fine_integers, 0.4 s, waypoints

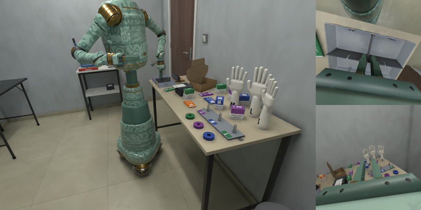R 286 -416 378, 94 33 1, 33 -94 1, 20. L 177 274 72, 1 0 -100, -56 83 -1, 14. Base. Camera 718 -1253 525, -33 84 -43, 94 34 -5
28562,-41572,37759,-20330,-3577,-20546,1961,17709,27372,7245,-9257,29962,-99,1402,0,0,0

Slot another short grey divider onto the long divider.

28568,-41580,37739,-20333,-3576,-20543,1961,20907,30881,9511,-2979,31267,-103,1402,0,-1,-2
